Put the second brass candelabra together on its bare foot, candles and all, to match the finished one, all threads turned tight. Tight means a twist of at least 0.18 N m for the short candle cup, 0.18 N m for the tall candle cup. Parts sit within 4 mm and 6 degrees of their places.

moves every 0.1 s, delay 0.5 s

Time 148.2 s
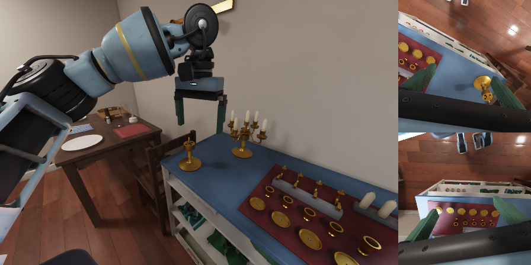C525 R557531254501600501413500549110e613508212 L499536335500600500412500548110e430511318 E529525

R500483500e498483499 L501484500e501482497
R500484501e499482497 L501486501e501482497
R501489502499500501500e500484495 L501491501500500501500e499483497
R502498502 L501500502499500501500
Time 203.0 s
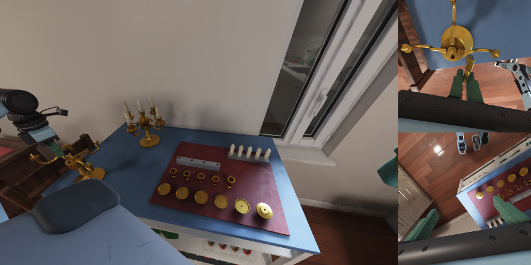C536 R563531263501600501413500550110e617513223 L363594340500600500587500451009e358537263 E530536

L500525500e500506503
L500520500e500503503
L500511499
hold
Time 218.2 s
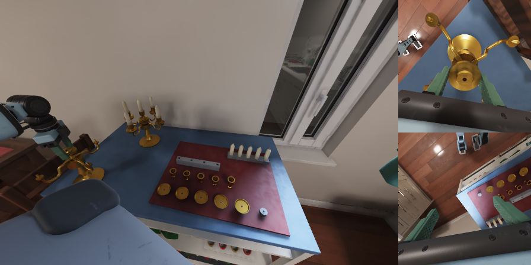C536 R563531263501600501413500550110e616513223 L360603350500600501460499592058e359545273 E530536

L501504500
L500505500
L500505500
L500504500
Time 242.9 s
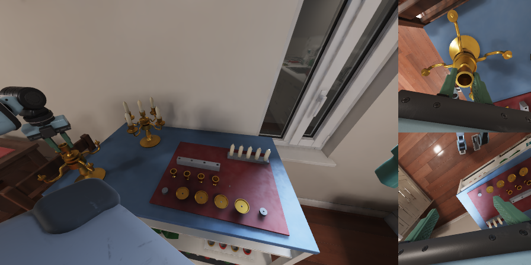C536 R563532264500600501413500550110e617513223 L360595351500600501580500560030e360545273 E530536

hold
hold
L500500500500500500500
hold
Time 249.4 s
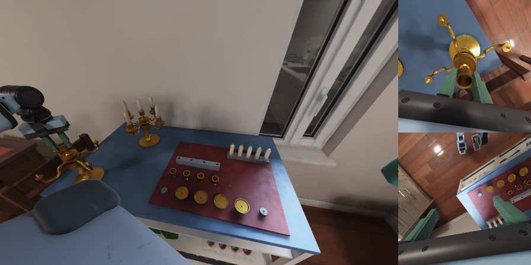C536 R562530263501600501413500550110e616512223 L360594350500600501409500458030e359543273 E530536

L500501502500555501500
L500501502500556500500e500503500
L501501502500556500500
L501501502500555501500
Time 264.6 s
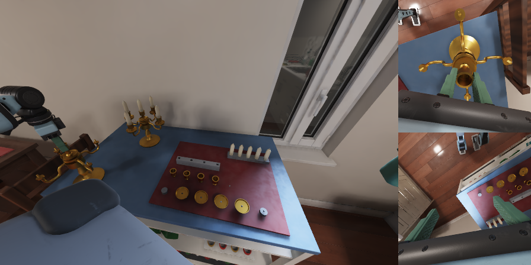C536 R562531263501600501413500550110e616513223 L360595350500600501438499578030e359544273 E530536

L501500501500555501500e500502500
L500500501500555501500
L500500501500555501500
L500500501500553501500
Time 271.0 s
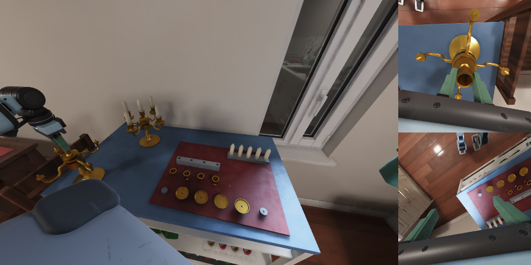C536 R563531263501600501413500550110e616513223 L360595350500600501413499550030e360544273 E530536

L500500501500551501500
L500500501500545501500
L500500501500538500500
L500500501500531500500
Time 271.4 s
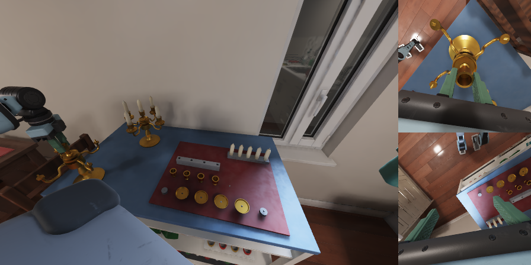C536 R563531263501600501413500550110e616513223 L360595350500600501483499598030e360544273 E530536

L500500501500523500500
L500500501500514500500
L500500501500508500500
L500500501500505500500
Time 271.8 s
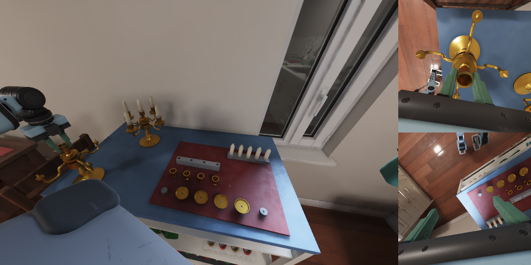C536 R562530263501600501413500550110e616513223 L360595350499600501542499591030e359544273 E530536

L500500501500504500500
L500500501500504500500
L500500501500504500500
hold
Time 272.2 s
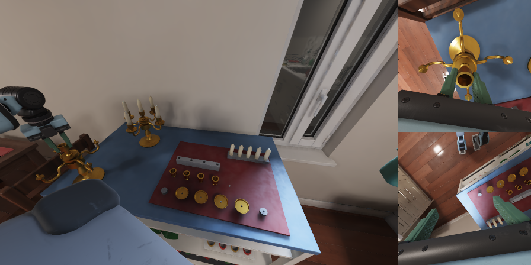C536 R562530263501600501413500550110e616513223 L359595350500600501566499575030e359544273 E530536

hold
L500500501500501500514
hold
hold
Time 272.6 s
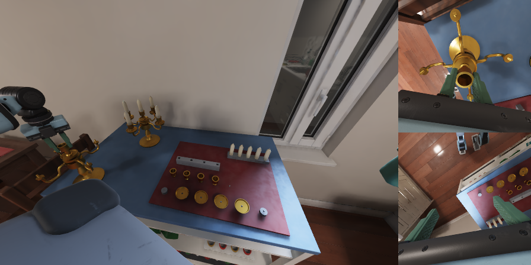C536 R562531263501600501413500550110e616513223 L360595350500600501570500571030e359544273 E530536

hold
L500496500
L500485500
L504477499500499500531e500502501
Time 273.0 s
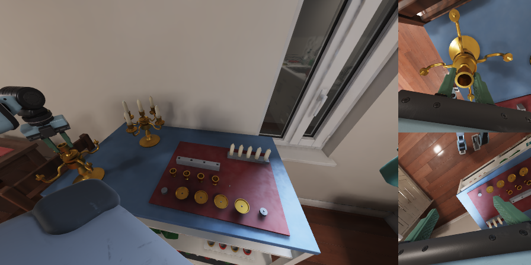C536 R562531263501600501413500550110e616513223 L360595350500600501571499570041e359544273 E530536

L516477497500497500500
L529483494499495500500
L540493492499493501500
L547502491500491500500
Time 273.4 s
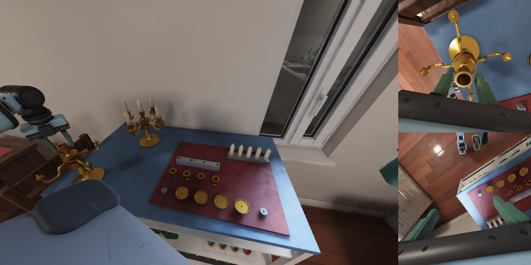C536 R562531263501600501413500550110e616513223 L360594351500600501571499570044e360544273 E530536

L549511490500490500500
L549517490500490500500e502504506
L548520491500490499500
L547521491500490499500
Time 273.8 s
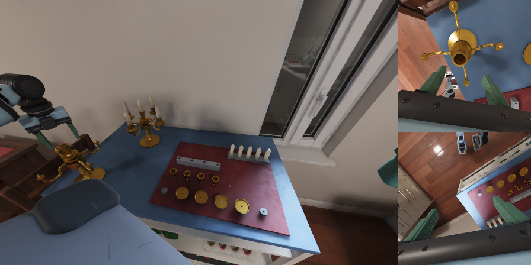C536 R563531263501600501413500550110e617513223 L369586349499600501567500574075e360544273 E530536

L547522491499491499500
L547523491499491499500
L546523492500491500500
L546523492500491500500
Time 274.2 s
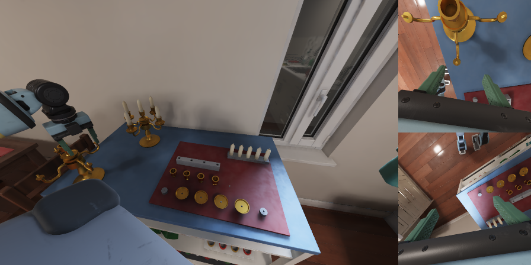C536 R563531263501600501413500550110e616512223 L390590345499600501556500583075e360544274 E530536

L546523491500491499500
L546522491500491499500
L546522491500491500500
L546523491500491500500
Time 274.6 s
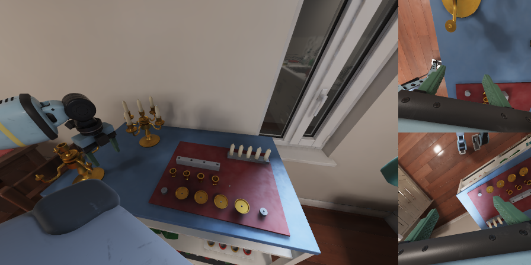C536 R562530263501600501413500550110e616512223 L411600341499600500543500590075e362545280 E530536

L546523492500490499500
L546522492500490499500
L545522491500491500500e532513533
L546522491500491500500
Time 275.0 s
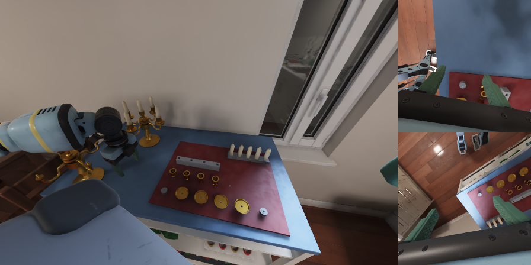C536 R562530263501600501413500550110e616512223 L431610337499600500531500595075e367547292 E530536

L546522492500491499500
L545523491500491499500
L542523493500491500500
L535522494500492500500
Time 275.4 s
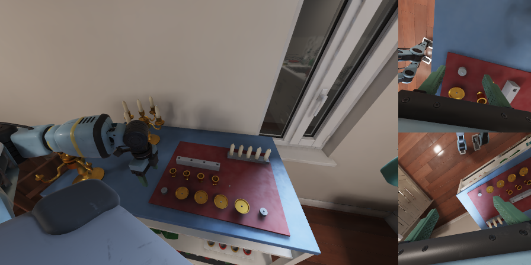C536 R562530263501600501413500550110e616512223 L454622333499600499515501599075e382555311 E530536

L522520495
L512515497
L504508499
hold
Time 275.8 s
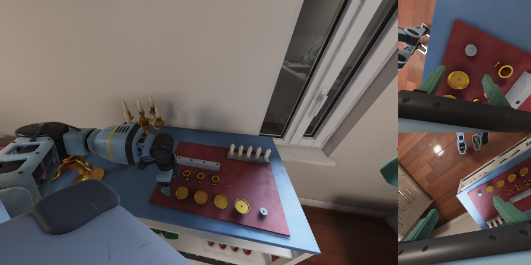C536 R562530263501600501413500550110e616512223 L472630330500600499503501600075e394561320 E530536

hold
hold
L501506500501499499500
L501512499
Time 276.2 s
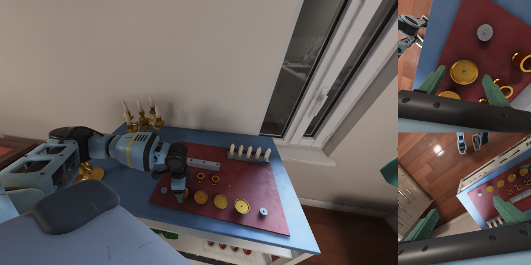C536 R562530263501600501413500550110e616512223 L480638328500600499497501600075e405567325 E530536

L501513499
L501511500e503501501
L500507500
hold
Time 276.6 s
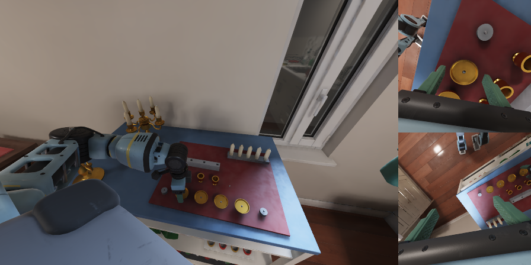C536 R562530263501600501413500550110e616512223 L480639328500600500497500600075e405567325 E530536

hold
L500500500500500500460
L500500500500500500460
L500500500500500500460
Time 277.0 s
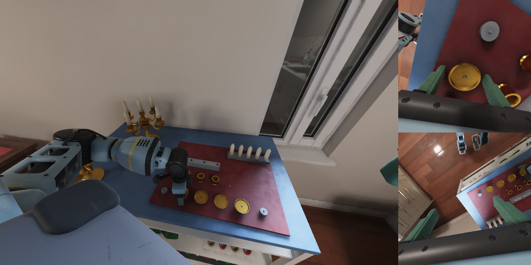C536 R562530263501600501413500550110e616513223 L481644328501600500496500600075e406569324 E530536

L500500500500500500460
L500500500500500500490
L500500500500500500490
L500500500500500500490
hold
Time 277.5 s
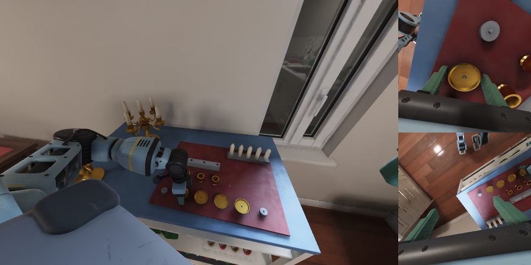C536 R562531263501600501413500550110e616513223 L481644328501600500496500600060e406569325 E530536

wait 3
L499488500
L497477500
L489472503500499500500
L478473506500498500500
L467473508500497500500
L459473510500496500500
L456473511500496500500
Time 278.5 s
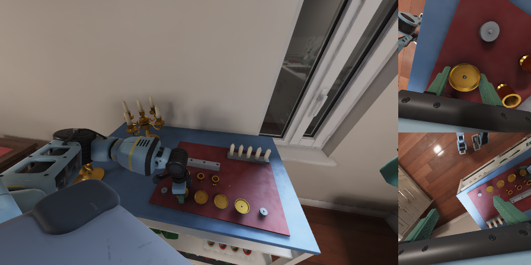C536 R562531263501600501413500550110e616512223 L480642328501600500497500600056e405568324 E530536

L456474511500497500500
L456474511499497500500
L455474511499497500500
L455474512500496500500
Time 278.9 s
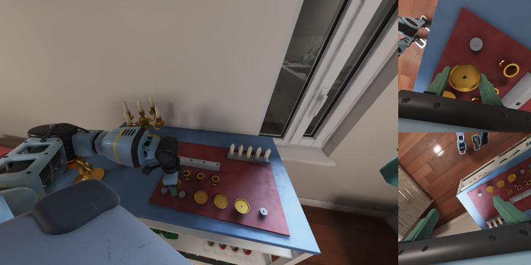C536 R562531263501600501413500550110e616513223 L472630330501600501494500600056e396562321 E530536

L456474512500496500500
L456474511500496500500
L456474511500497500500
L455474511500497501500e486496476
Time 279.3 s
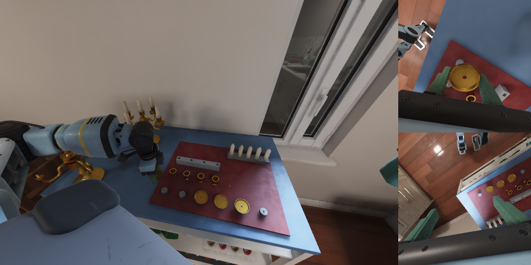C536 R562531263501600501413500550110e616513223 L452618335502600500488500599056e379554308 E530536

L456474512500496501500
L456474512500496500500
L455474511499497500500
L456474511499497500500
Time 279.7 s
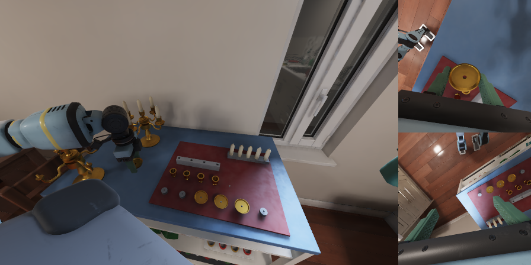C536 R562530263501600501413500550110e616513223 L432607340502600500483500599056e369548295 E530536

L456474512500496500500
L455475512500496500500
L454477512500496501500e499501497
L453482512500496501500e500503500
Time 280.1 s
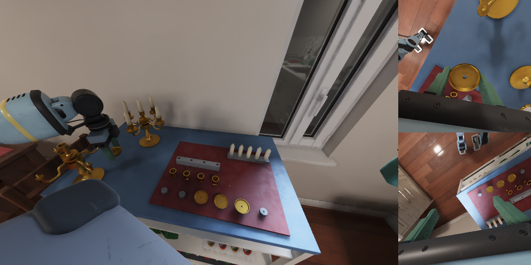C536 R562530263501600501413500550110e616512223 L413595345502600500478500597056e364546285 E530536

L452487513500496500500
L450495514500496500500
L450503514500496501500
L451510513500496501500
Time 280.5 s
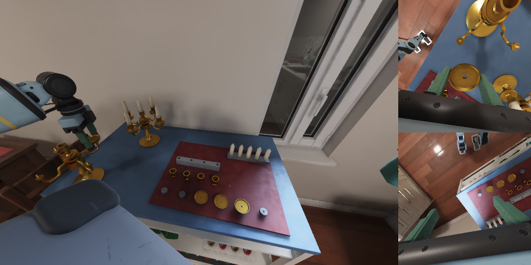C536 R562530263501600501413500550110e616512223 L393584350503600500472501596056e362544280 E530536

L452516513500496501500
L455521513501496501500
L460523512501497501500
L469524509500498501500
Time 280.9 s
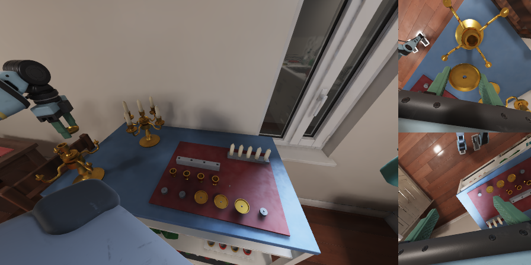C536 R562530263501600501413500550110e616513223 L371578355504600499467502594056e362545282 E530536

L480524506
L489526504500499501500
L496527502
L499525500
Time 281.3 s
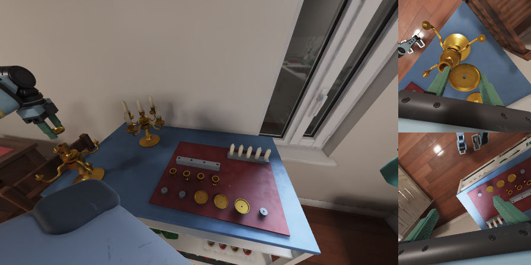C536 R562530263501600501413500550110e616513223 L350584360504600500461502592056e365545287 E530536

L500521500
L500512500
hold
hold
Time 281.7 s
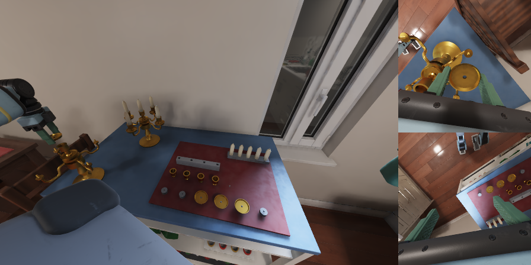C536 R562530263501600501413500550110e616512223 L340597363503600499459502591056e367546292 E530536

hold
L498500499
L496500498
L495500498
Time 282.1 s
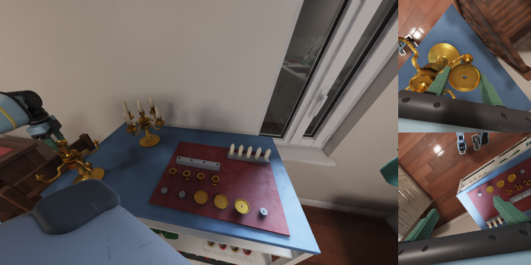C536 R562530263501600501413500550110e616512223 L340604363503600500459502591056e367547292 E530536

L495500498
L496500498
L496500498500501500500
L495500497
L495500497
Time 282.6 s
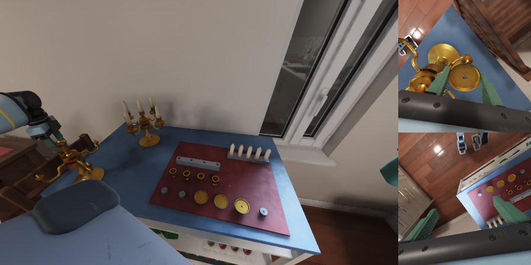C536 R562530263501600501413500550110e616512223 L339604362503600500459502591056e367547291 E530536

L495500498
L495500498
L496502498
L497503499
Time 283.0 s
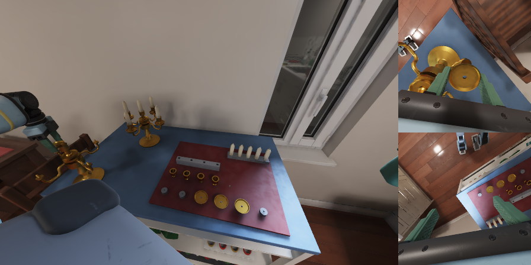C536 R562530263501600501413500550110e616512223 L337604362503600500459502591056e367547291 E530536

L498503499
L500504500
L500505500
L500505500
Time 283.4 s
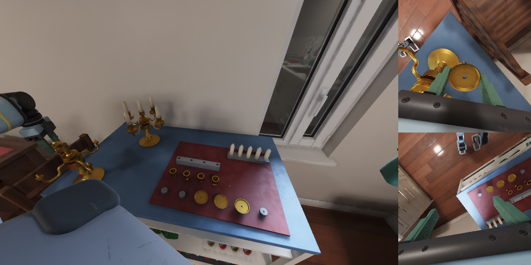C536 R562530263501600501413500550110e616512223 L335604361503600500460502592056e367547291 E530536

L500505500
L501505500
L501505500
L500504500
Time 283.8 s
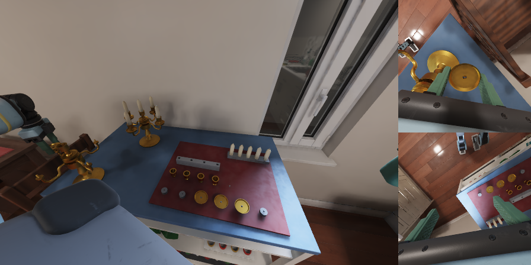C536 R562530263501600501413500550110e616512223 L334606360503600500460502591056e367547292 E530536

hold
L500501500
hold
hold
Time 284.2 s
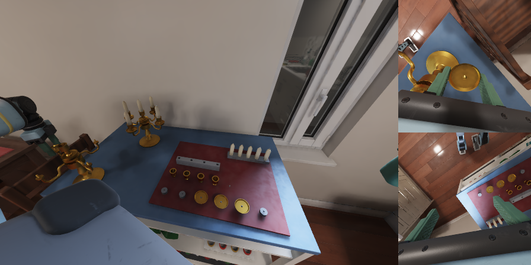C536 R562530263501600501413500550110e616512223 L334608360503600500460502591056e367547292 E530536

L500500500500500500513
hold
hold
hold
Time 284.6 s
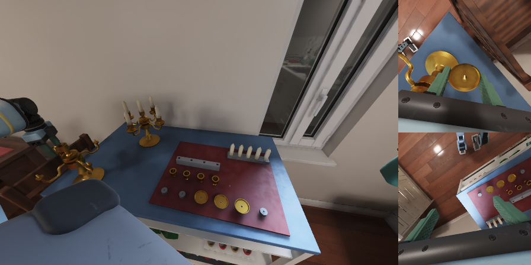C536 R562530263501600501413500550110e616512223 L334609360503600500460502591056e367547292 E530536

L500498500
L500489500
L500478500
L500470500
L501466500
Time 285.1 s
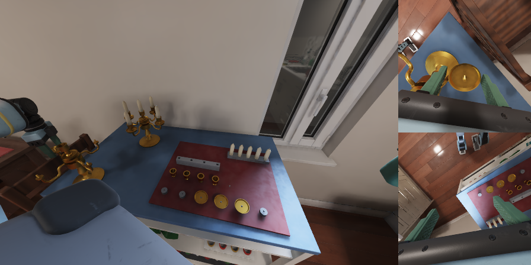C536 R562530263501600501413500550110e616512223 L334609360503600500460502591069e367547292 E530536

L505467499
L512470497500500500506e496500493
L524473494500501500500
L535476492499502500500
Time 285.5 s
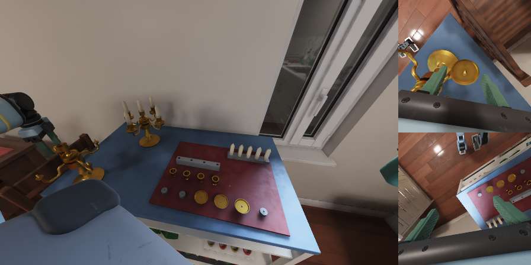C536 R562530263501600501413500550110e616512223 L334603360503600500460502592069e367547291 E530536

L543479490499502500500
L547483489500502500500
L549486489
L550489489500502500500e496502490
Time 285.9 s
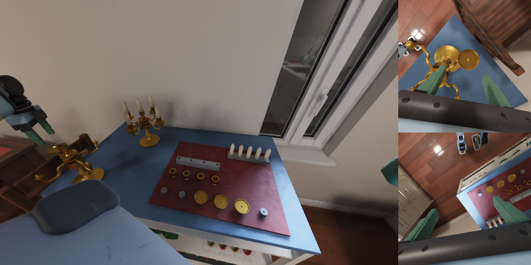C536 R562530263501600501413500550110e616512222 L338588359503600500460501592075e366545289 E530536

L551494488e498504496
L551499488499502499500
L551506488499502499500
L551510489500502499500
